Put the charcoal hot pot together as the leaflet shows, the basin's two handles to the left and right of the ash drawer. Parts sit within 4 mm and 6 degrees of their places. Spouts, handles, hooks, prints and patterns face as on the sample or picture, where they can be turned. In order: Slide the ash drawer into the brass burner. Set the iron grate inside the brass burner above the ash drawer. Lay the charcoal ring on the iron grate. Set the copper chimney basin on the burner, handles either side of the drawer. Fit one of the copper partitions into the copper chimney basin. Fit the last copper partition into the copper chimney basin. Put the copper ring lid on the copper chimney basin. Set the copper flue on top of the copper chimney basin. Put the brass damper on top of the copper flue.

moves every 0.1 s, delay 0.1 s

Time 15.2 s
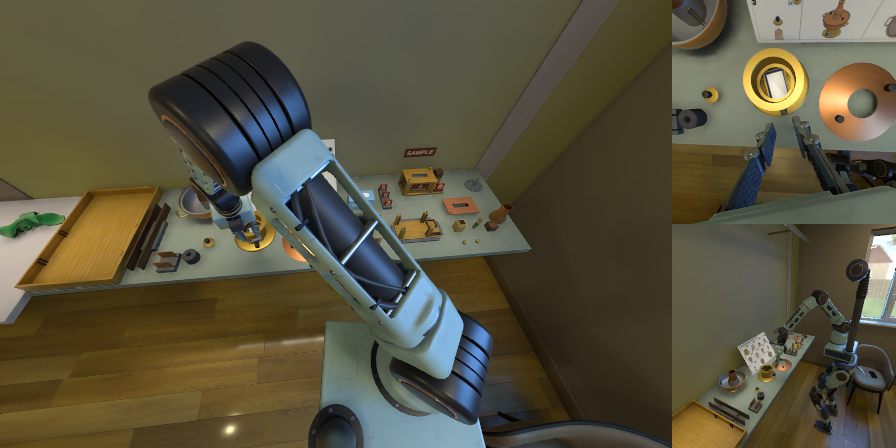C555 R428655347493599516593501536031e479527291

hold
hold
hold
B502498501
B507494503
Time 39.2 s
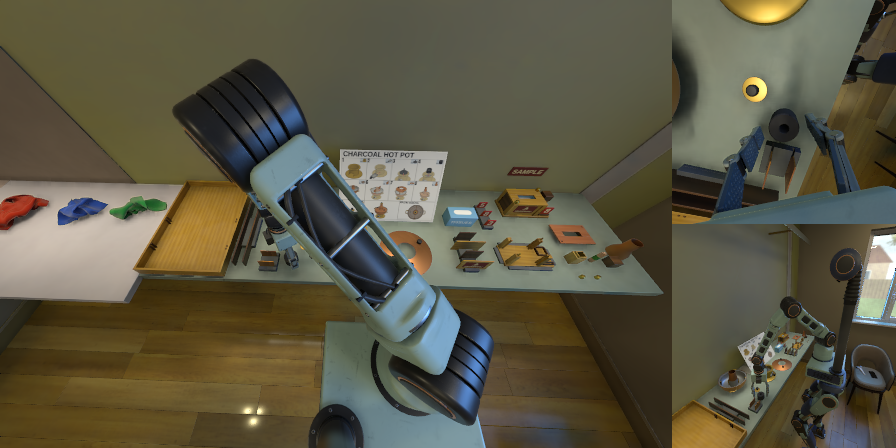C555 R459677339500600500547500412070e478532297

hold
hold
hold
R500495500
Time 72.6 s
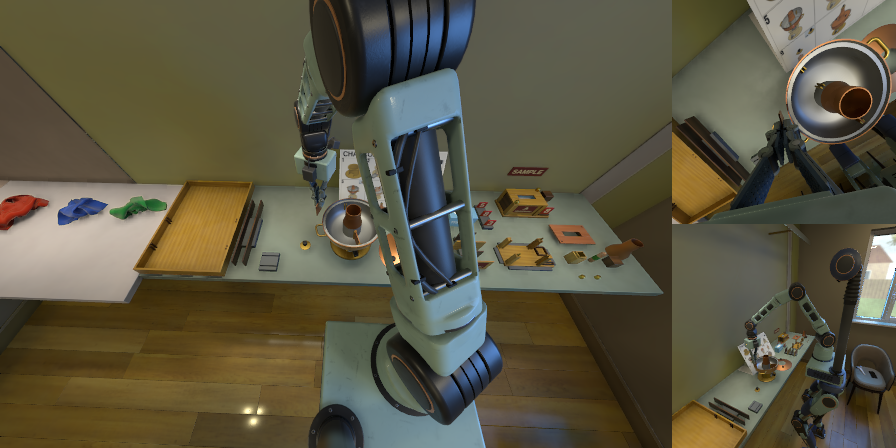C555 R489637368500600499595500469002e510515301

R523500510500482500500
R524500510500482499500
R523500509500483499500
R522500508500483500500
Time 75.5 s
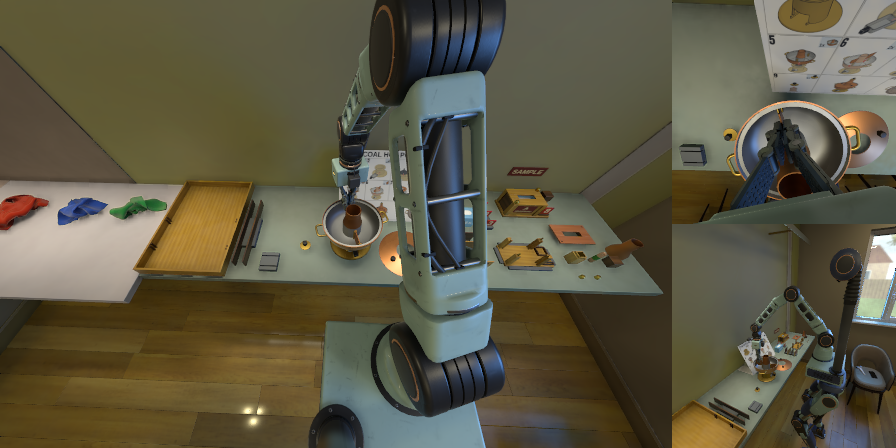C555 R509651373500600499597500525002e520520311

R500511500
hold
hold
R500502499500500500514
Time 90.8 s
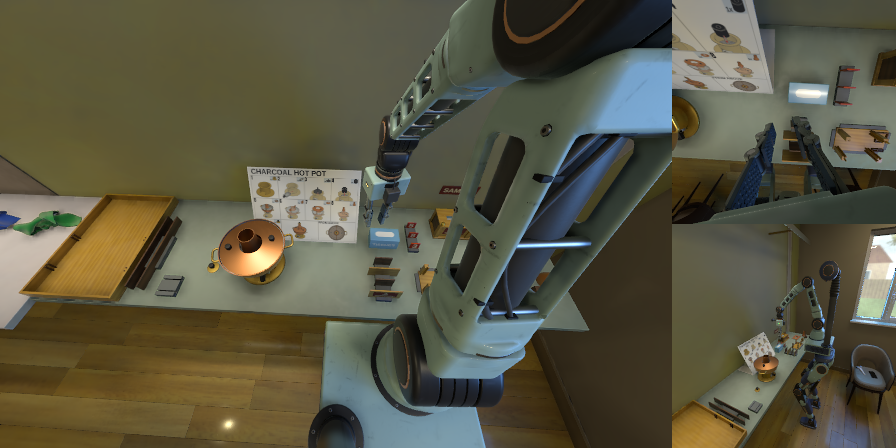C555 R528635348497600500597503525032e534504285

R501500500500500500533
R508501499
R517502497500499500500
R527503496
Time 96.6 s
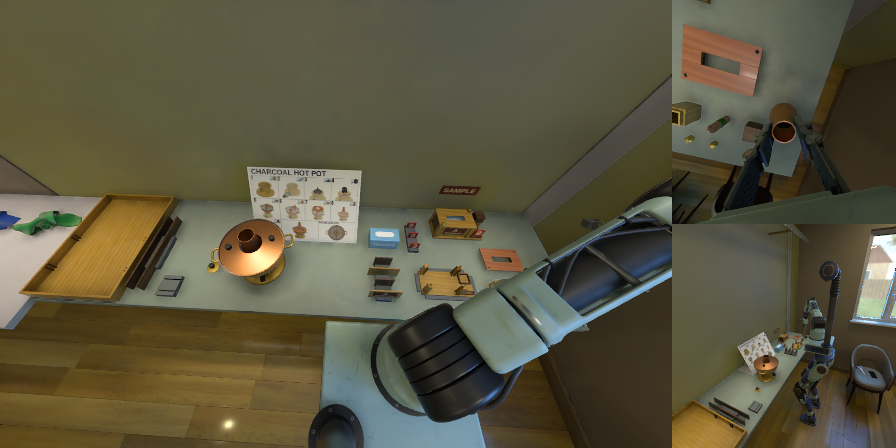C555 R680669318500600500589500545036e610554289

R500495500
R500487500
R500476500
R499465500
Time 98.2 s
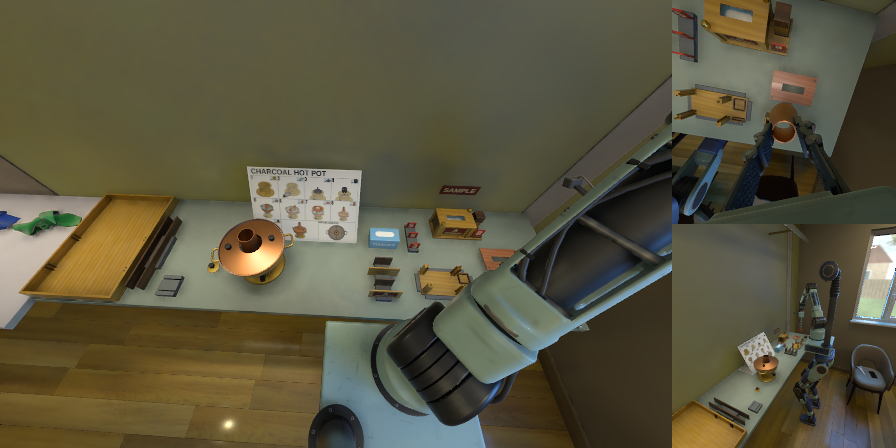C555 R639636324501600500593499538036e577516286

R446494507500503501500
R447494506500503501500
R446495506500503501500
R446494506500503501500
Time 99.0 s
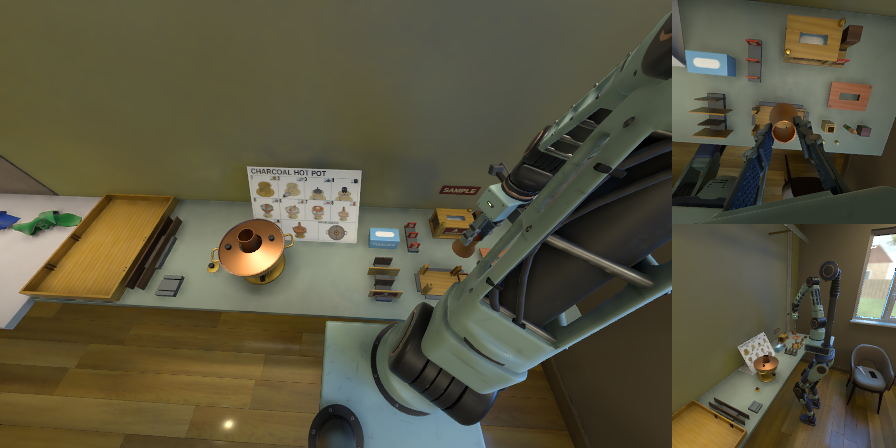C555 R592631330501600501596499528036e550503277

R447494505500503501500
R447494504500503501500
R446494504500503501500
R446495504500503501500
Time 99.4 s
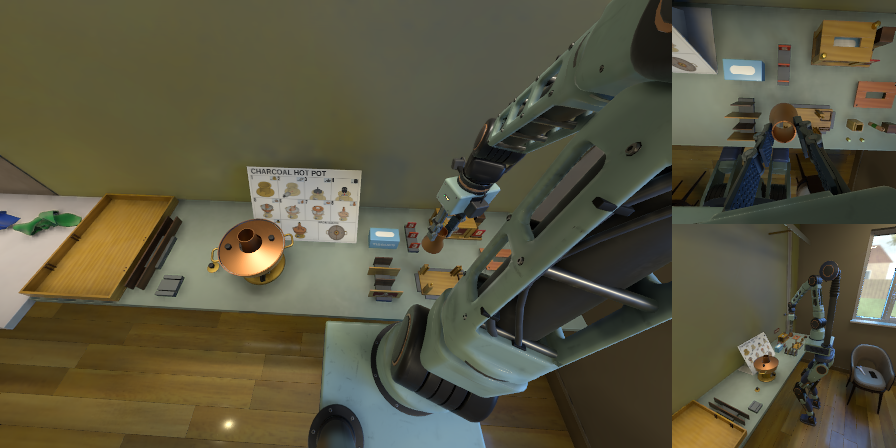C555 R568629332501600500597499523036e542500271

R446494503500504501500
R446494504500504501500
R446494504500503501500
R446495503500503501500
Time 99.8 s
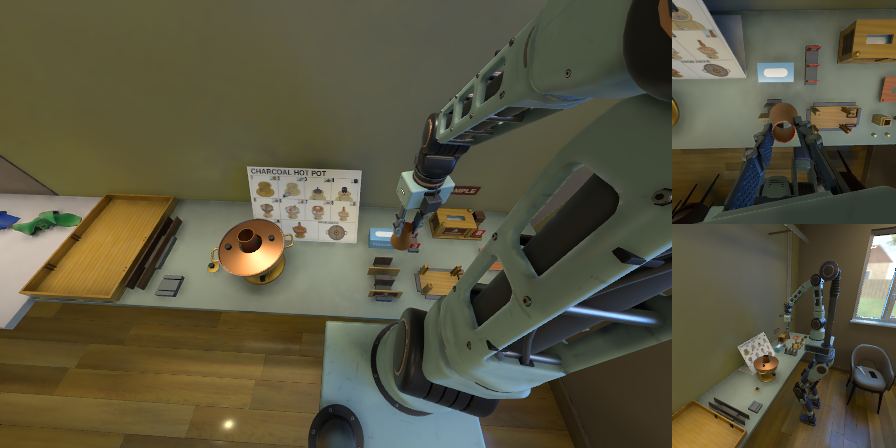C555 R541626334501600500598499517036e535499267

R446495503500503501500
R446494503500503501500
R445494503500503501500
R446495502500504501500
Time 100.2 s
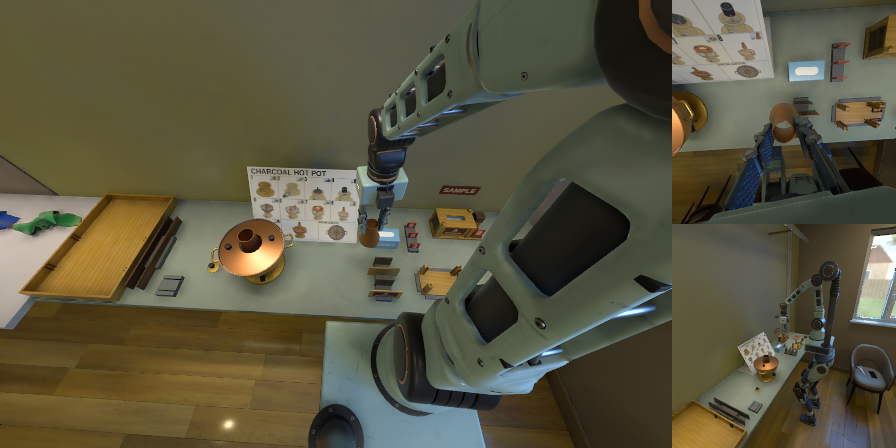C555 R518624335501600500599499513036e532499268

R446494502500504501500
R446494502500503501500
R445494501500503501500
R445495501500503501500
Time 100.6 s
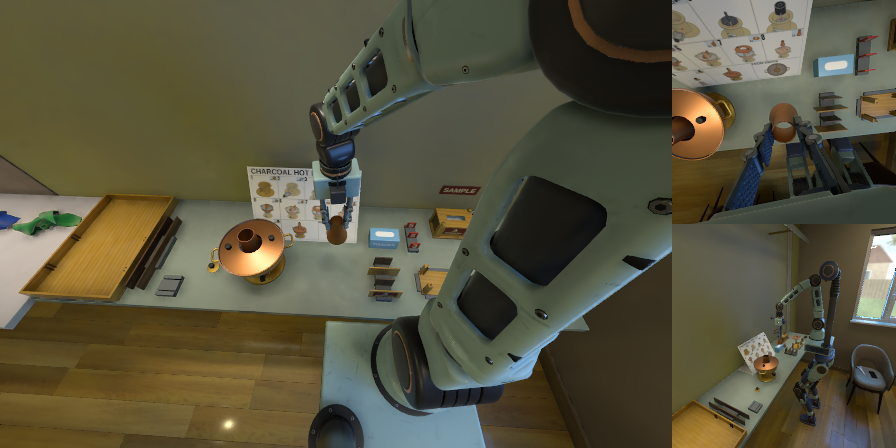C555 R497622335501600500600499508036e529500272

R446495501500503501500
R446495501501503501500
R447494500501503501500
R446494500500504501500
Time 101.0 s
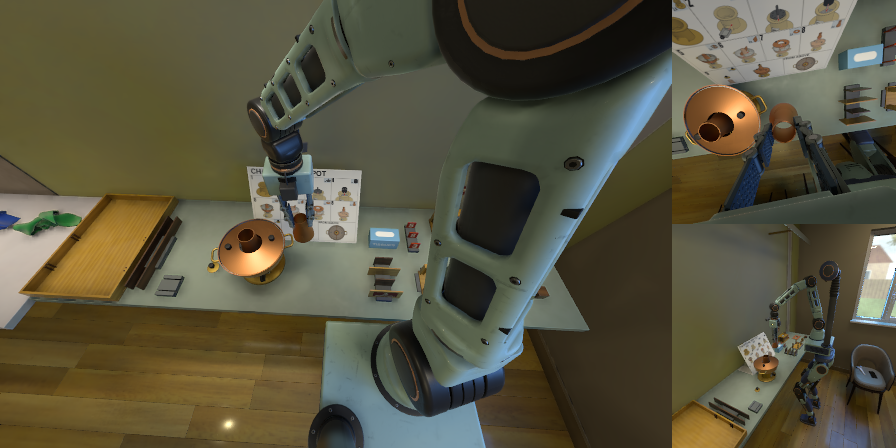C555 R473620336501600500600499503036e523503281

R446494500500504501500
R447496500500503501500
R450496499500503501500
R457498499
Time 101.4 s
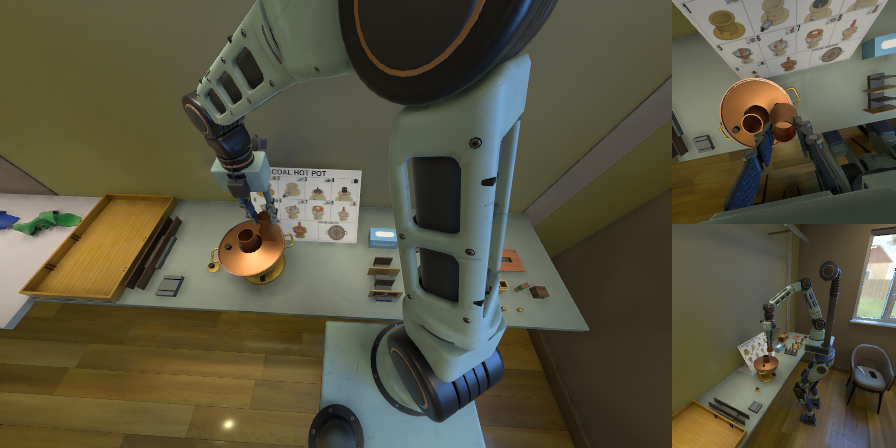C555 R449617336501600500600499498036e513509290

R467499499501502501500
R479499499
R489499500
R496500500500500501500
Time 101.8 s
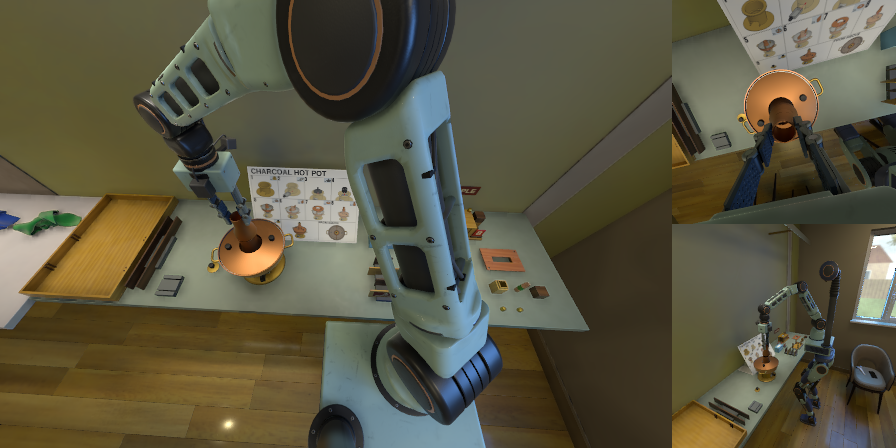C555 R434617335501600500600499495036e504513294

hold
hold
R500499500
R500502500
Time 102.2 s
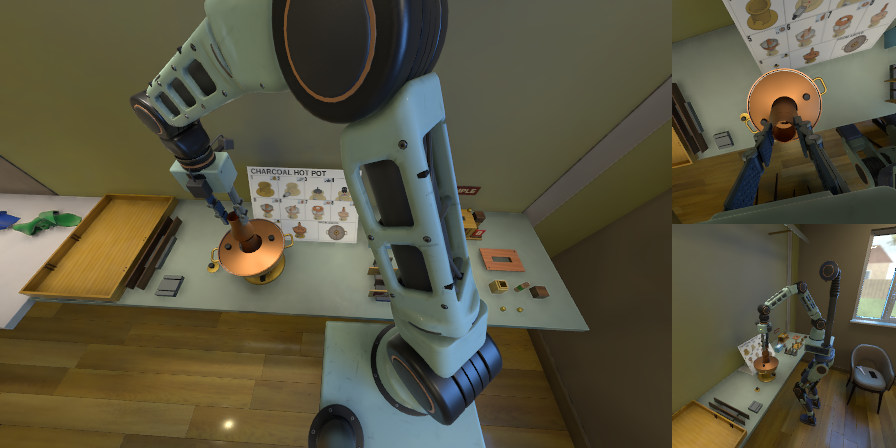C555 R433617335500600500600500495036e504514295

R502508500
R503512500
R501513501
R500511500
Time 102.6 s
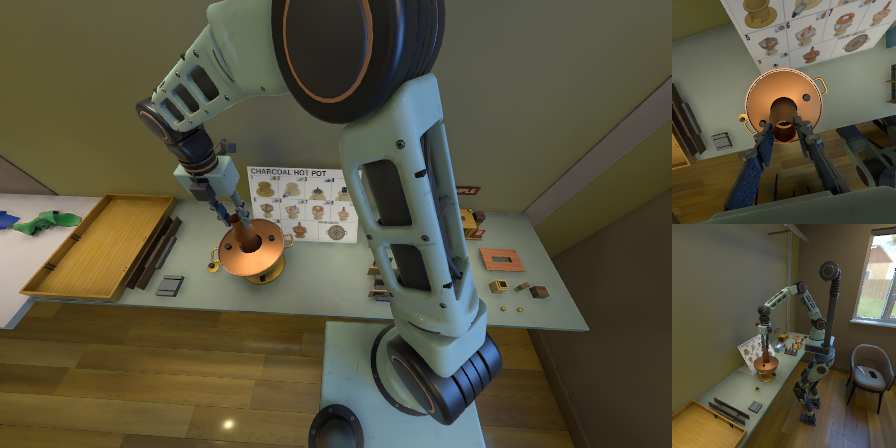C555 R434620335500600500600500495036e504514295

R500509500
R500506500
hold
hold
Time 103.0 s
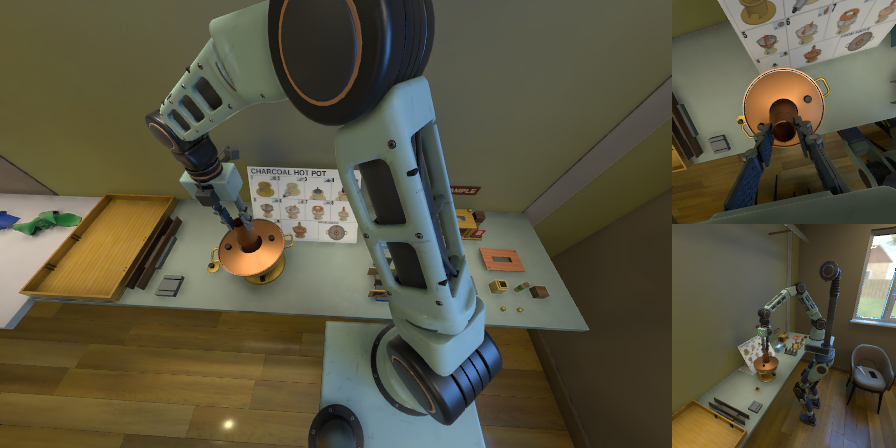C555 R433624336500600500600500495036e502515296

R500501499500500500520
hold
R500501500
hold
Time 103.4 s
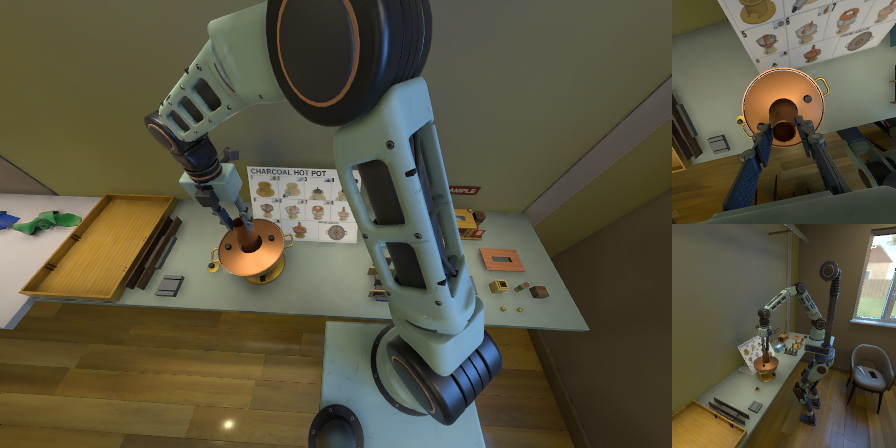C555 R434624335501600500600499495052e502515296

hold
hold
R500495500
R500487500
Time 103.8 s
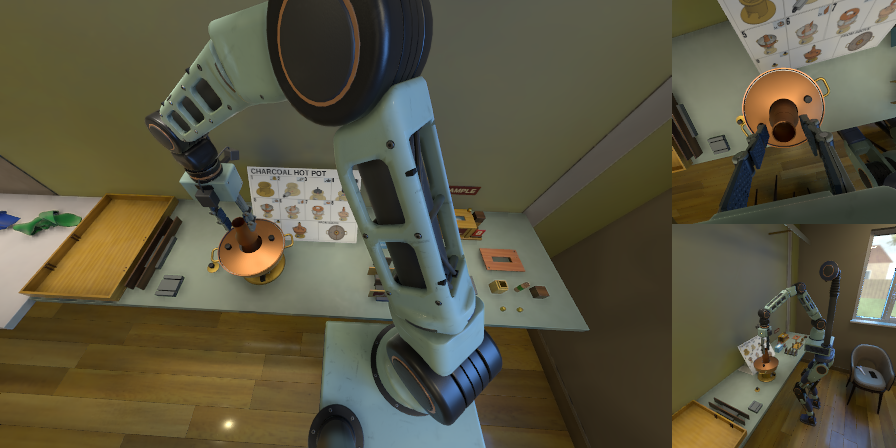C555 R434624335501600500600499495056e502515296

R500479500
R499474500500501500500
R496476500500503500481
R492485499500506500500
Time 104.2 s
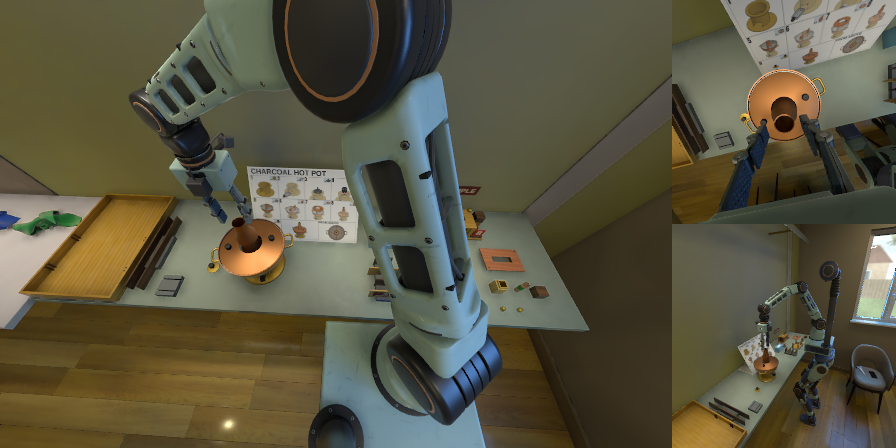C555 R433614335500600501600500494056e504513294

R486494498500510500500
R480498498500513500500
R477501497500516500500
R475503497500518500500
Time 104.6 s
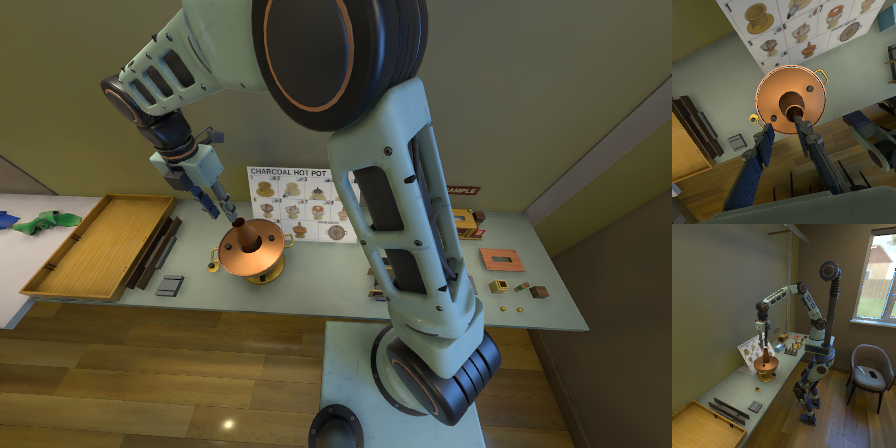C555 R426611335500600500597500477037e501515294

R473506497500518500500
R473510497500518500500
R473515496500519501500
R474520497500519501500
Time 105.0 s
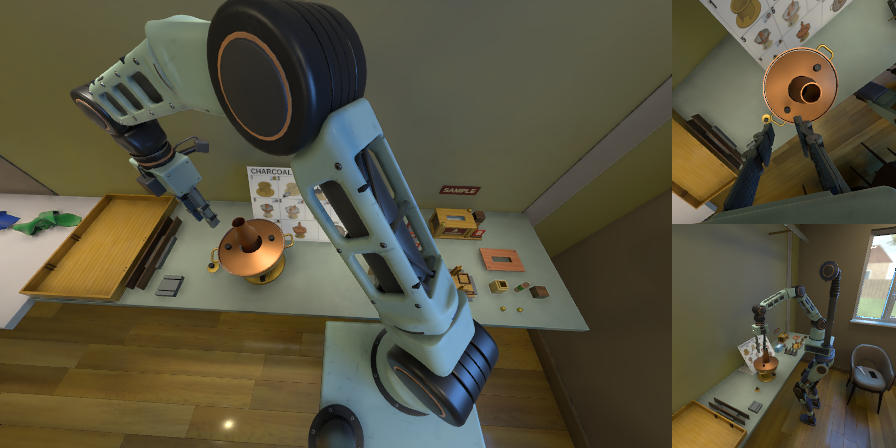C555 R415615333501600500587499451037e491520295

R473523497500518501500
R473526497500519501500
R473526497500519501500e478522504
R474526497500518501500
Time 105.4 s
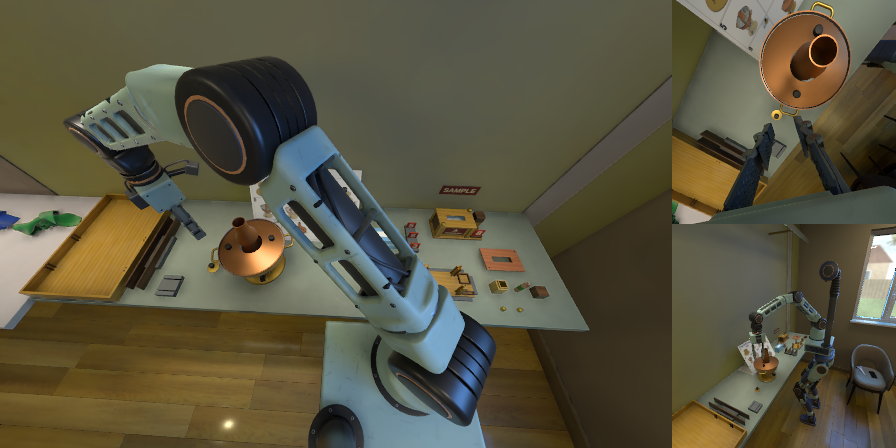C555 R403625332501600499569499428037e480529296

R475530497500517500500
R478535497501516500500
R483541498501512501500
R490548499500507501500
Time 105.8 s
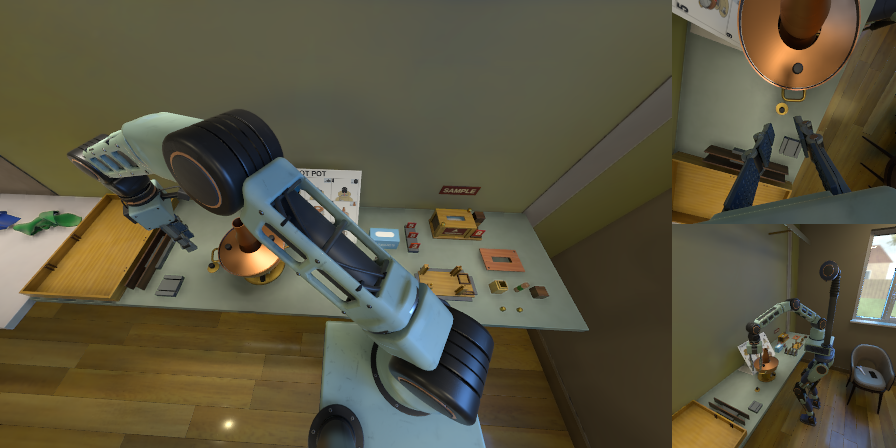C555 R392640330501600500549499413037e470542297

R496548500
R499542500
R500531500501500501500
R500522500
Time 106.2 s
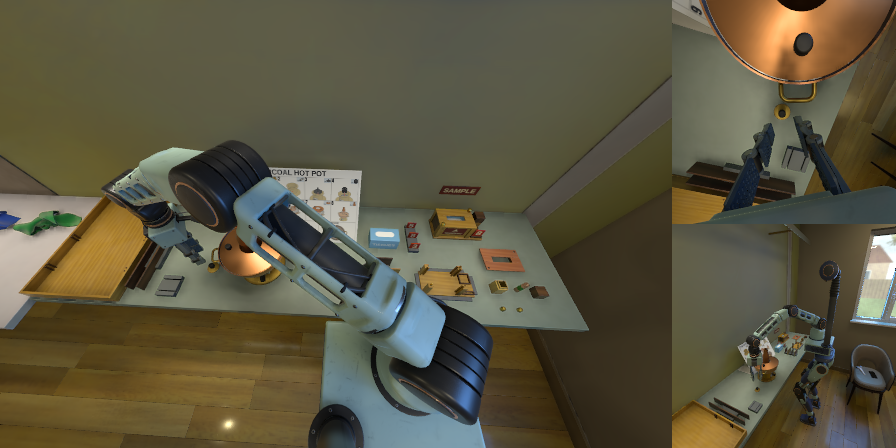C555 R391659330501600499545499411037e464552298

R500512500
hold
hold
hold
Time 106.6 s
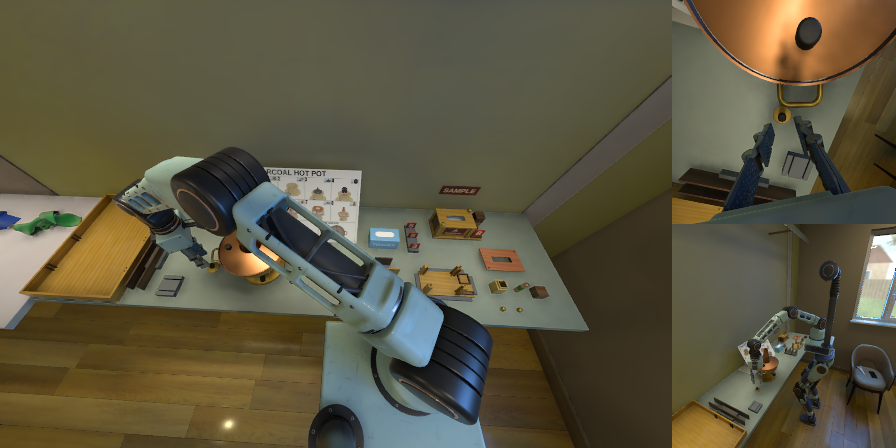C555 R391664330500600500545500411037e463555299

R500500500
R500501500
R499506501
R499513502
R499520502
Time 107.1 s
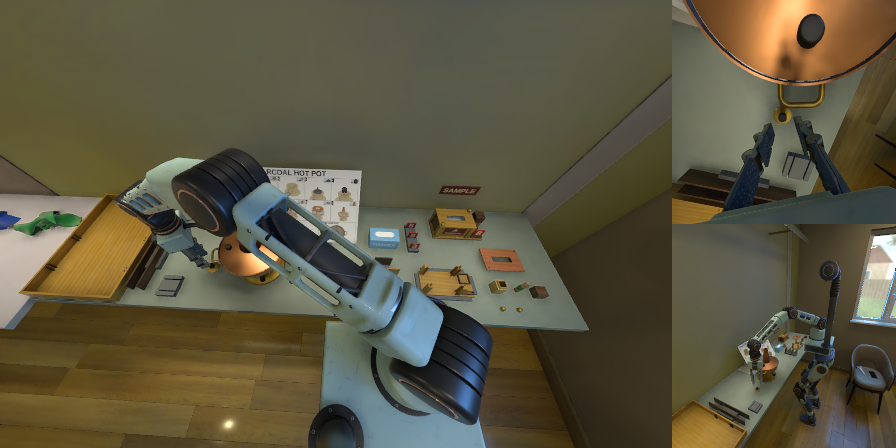C555 R391666331500600500545500411037e463556299

R499523502
R499521501
R500518501
R500513500
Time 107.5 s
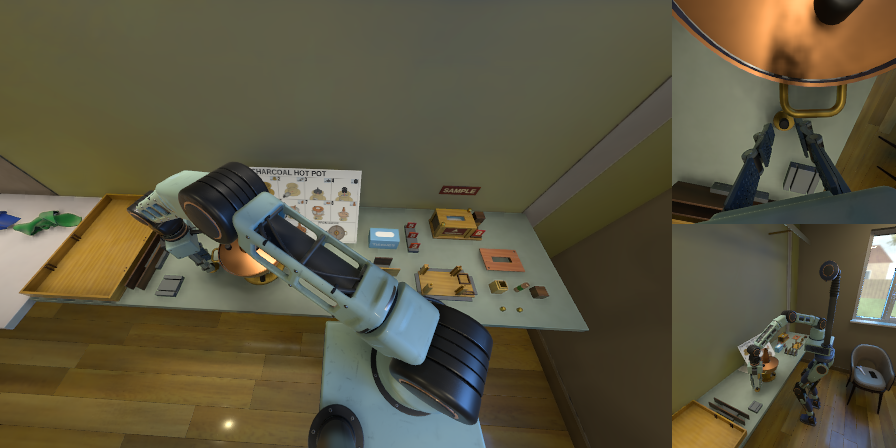C555 R390676331500600500545500411037e461563300

R500510500
R500505500
hold
hold
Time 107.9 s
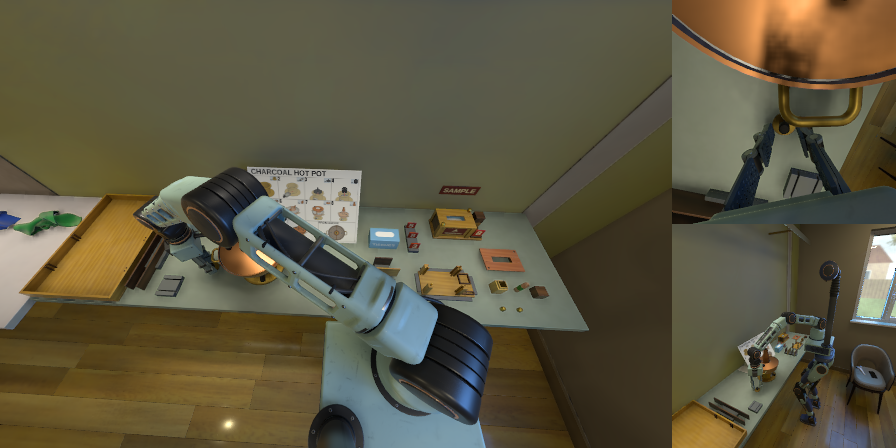C555 R390679331500600500545500411037e460565300

hold
R500500500500500500463
hold
hold
hold
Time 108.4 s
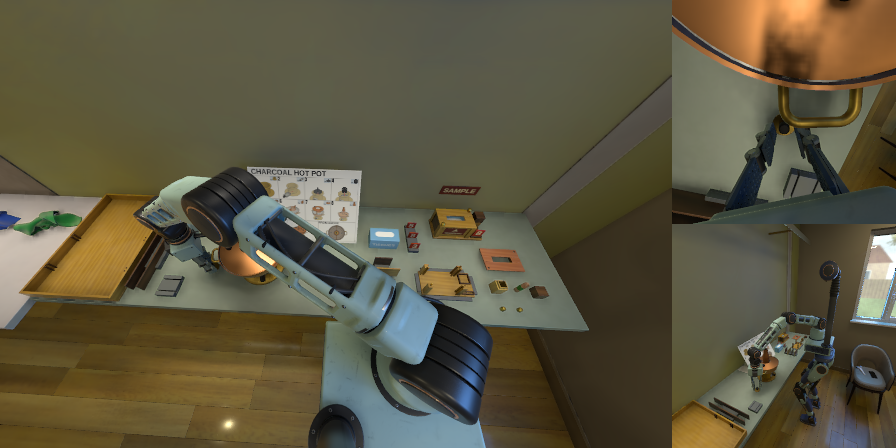C555 R390679331500600500545500411025e460564300

hold
hold
hold
hold
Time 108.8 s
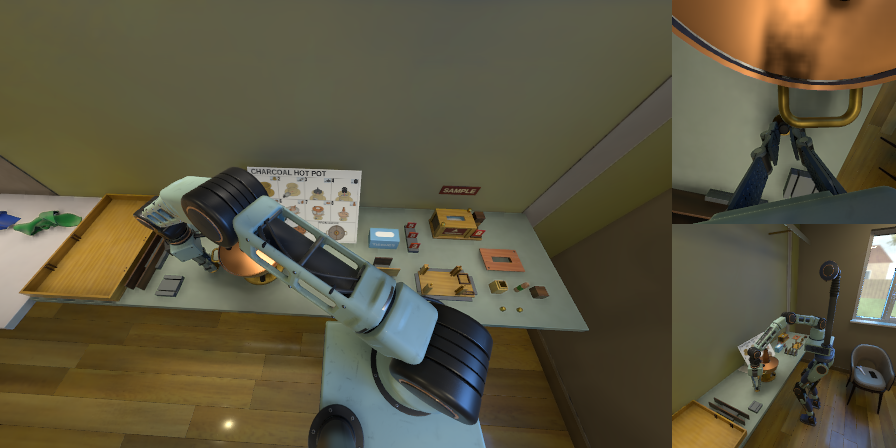C555 R390679331500600500545500411017e460564300

R500495500
R500488500
R500478500
R500469500e507483501
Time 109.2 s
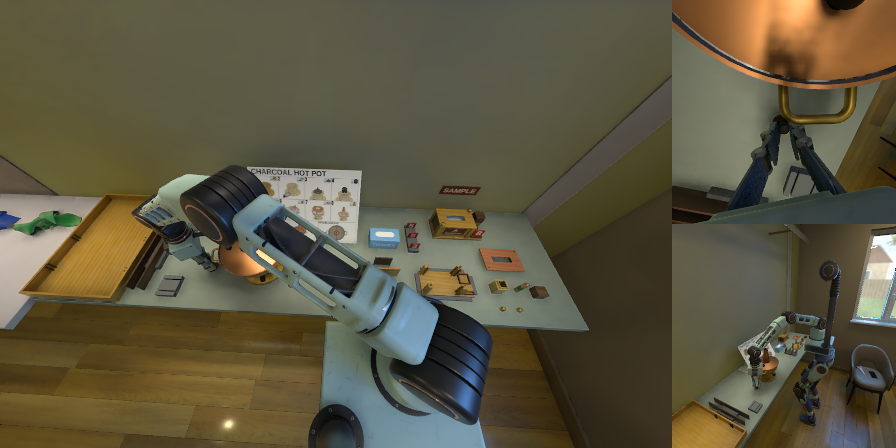C555 R390676331500600500545500411017e461563300

R500461500
R500455500
R501450500500499500500
R503449500500498499500
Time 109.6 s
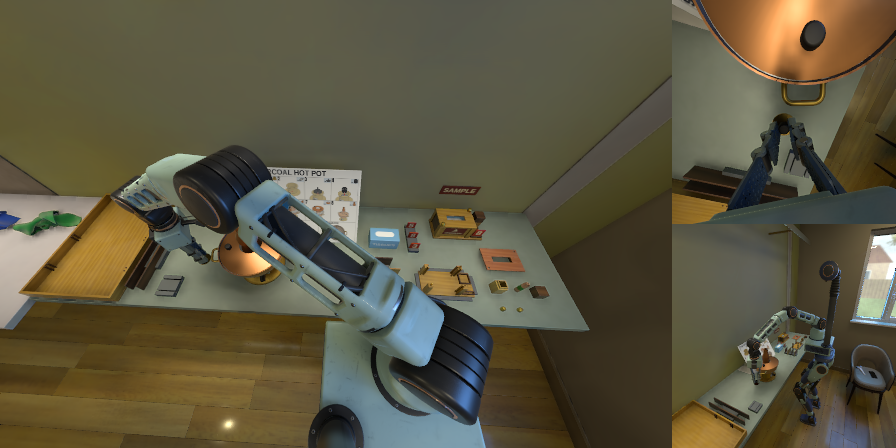C555 R390657331500600500545500411017e466550298

R507452500499495499500
R513458501499491500500
R520464502500487500500
R524469503500484499500
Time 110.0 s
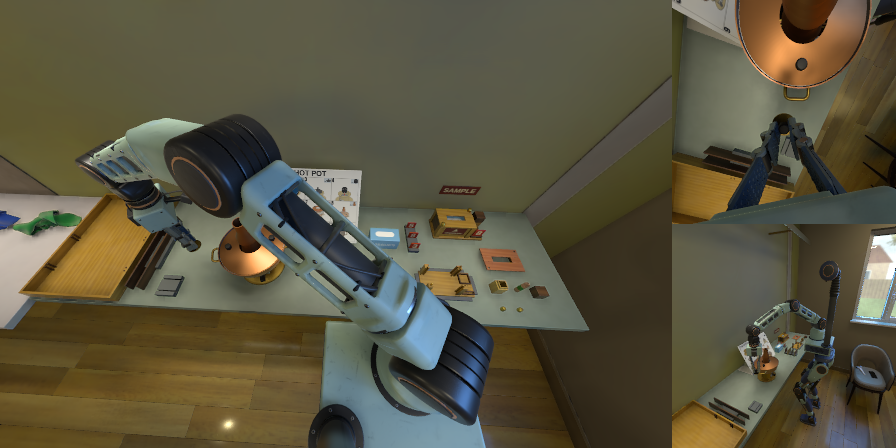C555 R394639331499600500552500415017e470541297

R525474502500482499500
R525476503500482499500
R525475503500483499500
R525474502499483499500
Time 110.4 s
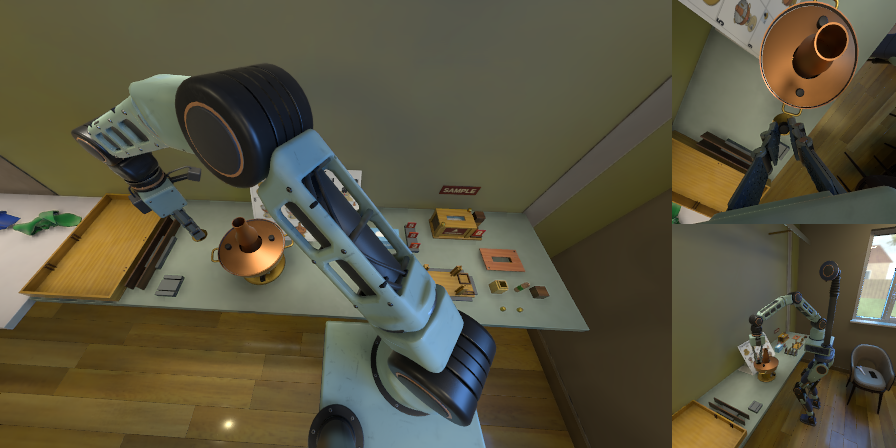C555 R405625333500600500575501434017e483527297

R526475503499482500500
R525478503500483500500
R525481502500483499500
R525484502500482499500
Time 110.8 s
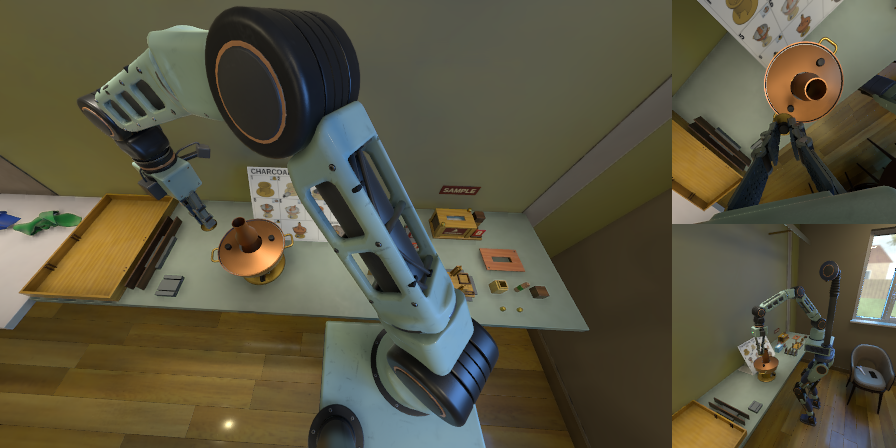C555 R415616334499600500588501453017e491521295

R525489503500483499500
R525493503499483499500e521490501
R522496502499484500500
R518498502500487500500
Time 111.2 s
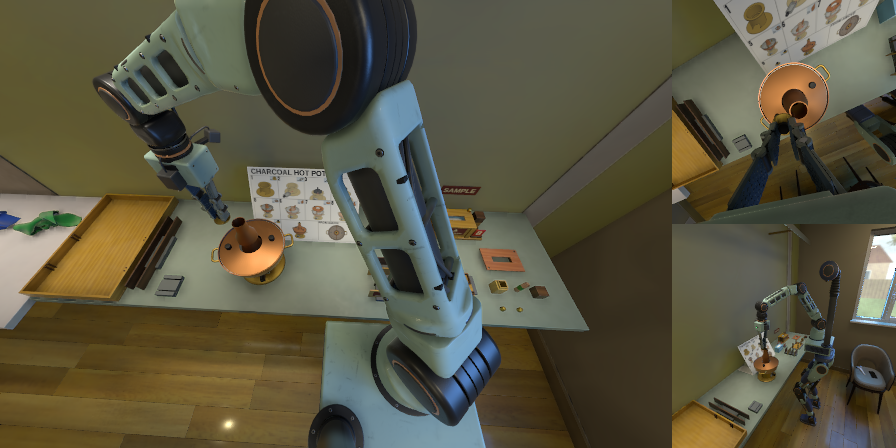C555 R428610335500600500598500481017e503514294

R514499501500491499500
R509500501500494499500
R506500501500496500500
hold
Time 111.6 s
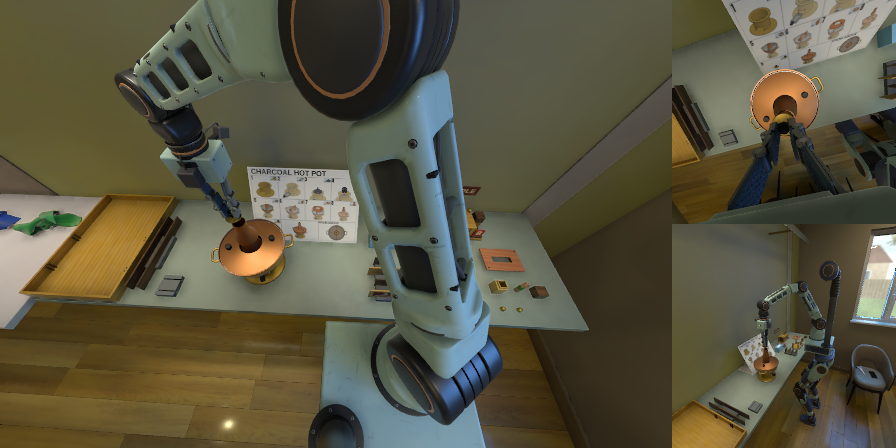C555 R433610335500600500600500493017e505513294

hold
hold
R500505500
R500510500
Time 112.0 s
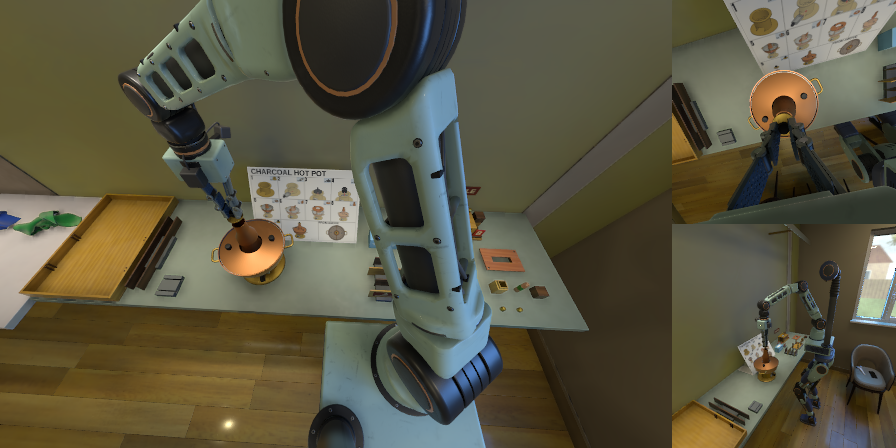C555 R434610336500600500600500495017e506512293

R500511500
R500510500
R500509500
R500507500
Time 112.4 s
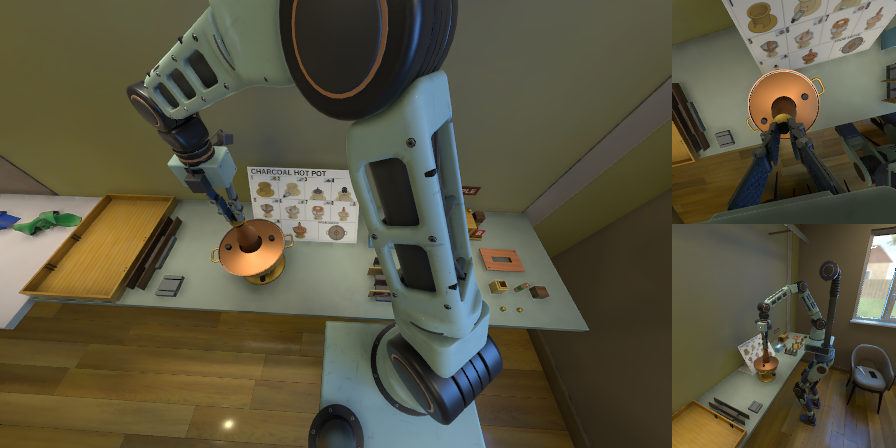C555 R434615336500600500600500495017e505513295

R500504500
hold
hold
R500502500500500500516
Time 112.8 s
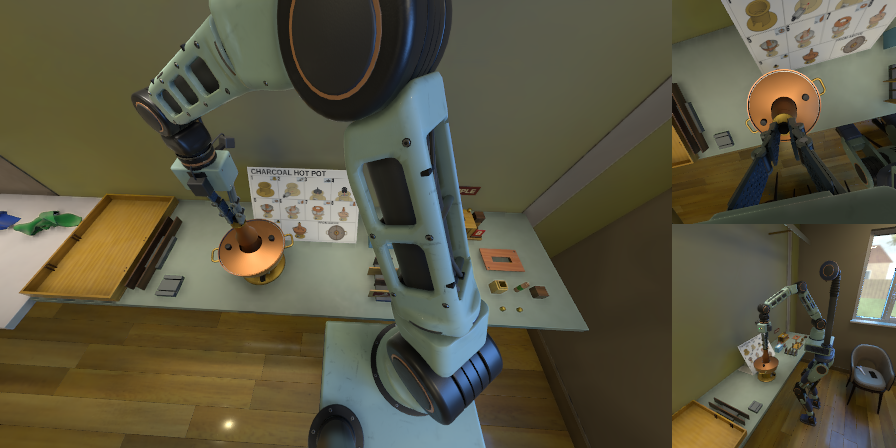C555 R433616336500600500600500495017e504514295

hold
hold
hold
hold
